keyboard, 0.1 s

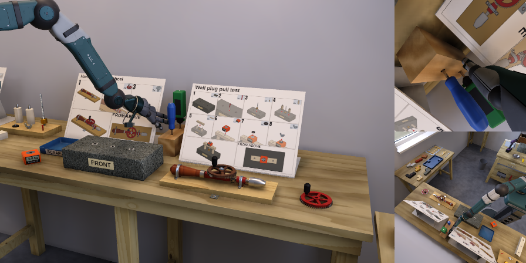R -92 413 1410, 99 15 -5, -2 44 90, 28, tips 55 104 74, 27 140 101, 4 153 102. Base. Camera 557, 0 32 95, 100 0 0

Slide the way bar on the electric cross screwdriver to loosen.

> d4 s1 middle 1 0 0
